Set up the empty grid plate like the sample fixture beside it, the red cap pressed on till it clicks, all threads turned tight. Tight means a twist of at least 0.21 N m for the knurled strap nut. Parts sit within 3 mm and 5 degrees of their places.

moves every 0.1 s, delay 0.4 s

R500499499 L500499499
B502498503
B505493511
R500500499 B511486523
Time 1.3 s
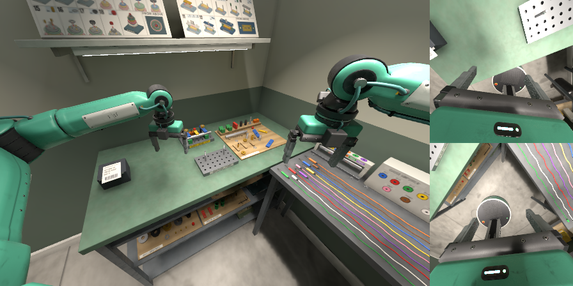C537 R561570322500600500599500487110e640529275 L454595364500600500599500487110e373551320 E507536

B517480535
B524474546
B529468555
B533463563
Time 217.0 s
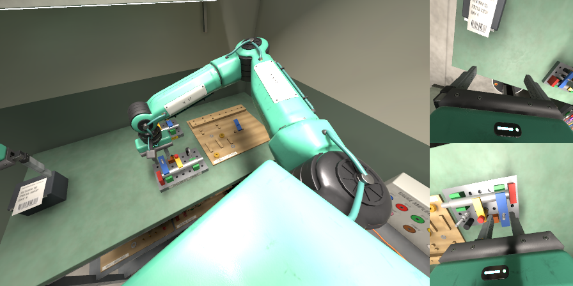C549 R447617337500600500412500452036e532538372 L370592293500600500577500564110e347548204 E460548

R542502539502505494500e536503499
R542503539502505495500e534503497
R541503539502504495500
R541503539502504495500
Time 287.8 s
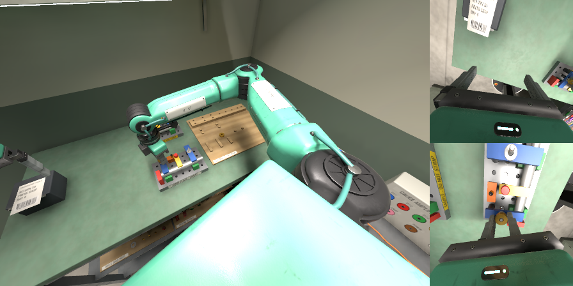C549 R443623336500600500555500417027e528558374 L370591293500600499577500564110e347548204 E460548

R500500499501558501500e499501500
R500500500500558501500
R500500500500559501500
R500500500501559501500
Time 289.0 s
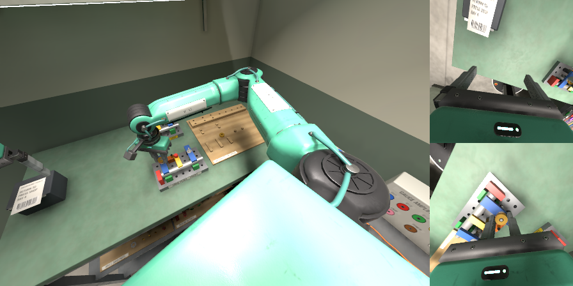C549 R443624336500600500407500536027e528562374 L370591293500600500577500564110e347548204 E460548

hold
hold
R501499500500476500510
R501499500500453500509
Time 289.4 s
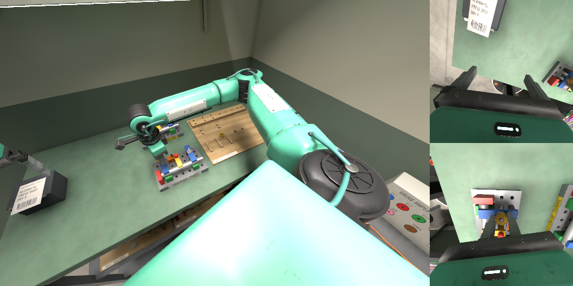C549 R443624336500600500437500578027e528562374 L370591293500600500577500564110e347548204 E460548

R501499500501442500500
R501499499501442500500
R501499499500442500500e499497500
R501499499500442500500
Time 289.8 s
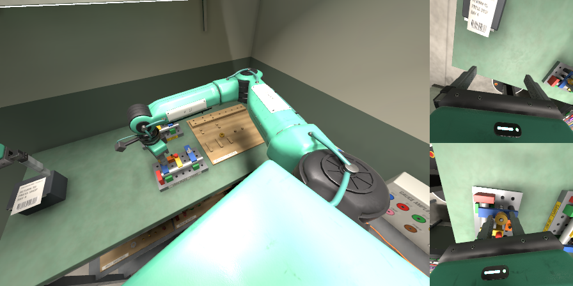C549 R443624336500600500416500554036e528562374 L370591293500600500577500564110e347548204 E460548

R501499500500441500500
R501500499500441500500
R501500500500442500500e499496500
R501499499500442500500
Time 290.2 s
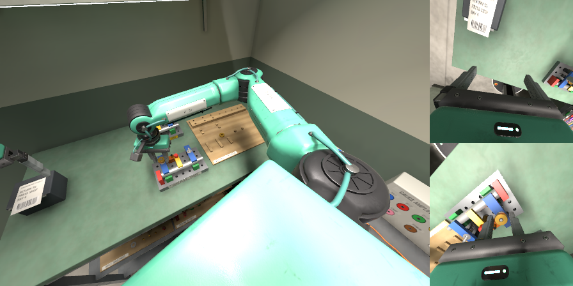C549 R443624336500600500404500474036e528561374 L370591293500600500577500564110e347548204 E460548

R501498499500442500500
R501499499501442500500
R501500500501442500500
R501500500500441499500
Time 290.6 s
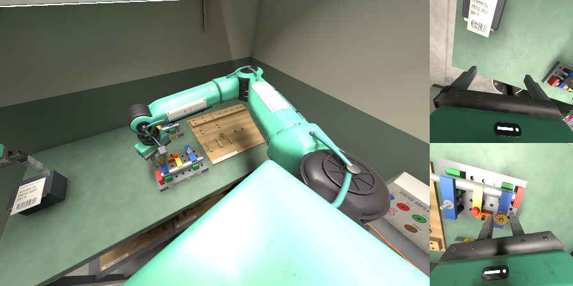C549 R443623336499600500456500410036e528559374 L370591293500600499577500564110e347548204 E460548

R501499500500441499500e498495500
R501499499500442500500
R501499499500442500500
R501499499500442500500
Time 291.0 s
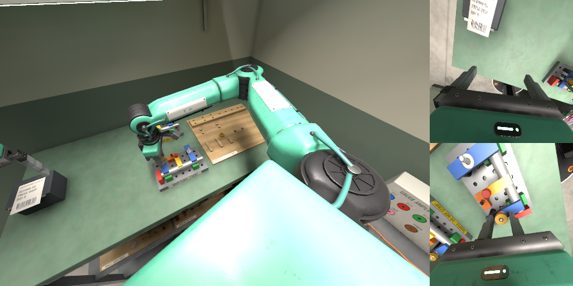C549 R443623336500600500538500407036e528559374 L370590293500600500577500564110e347548204 E460548

R501499500500442500500
R501499500500442499500
R501499500501442499500e498498500
R500499499500442500500
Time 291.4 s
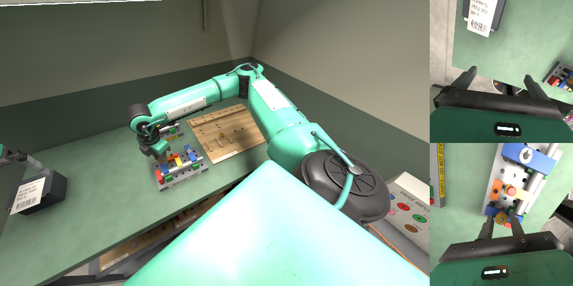C549 R443623336499600500594501466036e528558374 L370590293500600500577500564110e347548204 E460548

R501499499500442500500
R501500500500442500500e498497499
R501500500500441500500
R501499499501441499500
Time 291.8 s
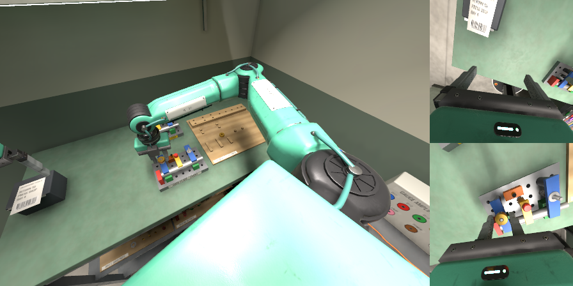C549 R443624336500600500588500547036e528558374 L370591293500600500577500564110e347548204 E460548

R501499499501442499500
R501499499500446500500
R501499500500465500500
hold
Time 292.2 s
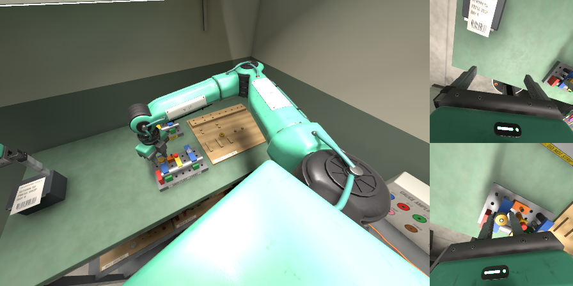C549 R443623336500600500523500597036e528556374 L370591293500600499577500564110e347548204 E460548

hold
R501499499500500500500
hold
R501499500500500500464
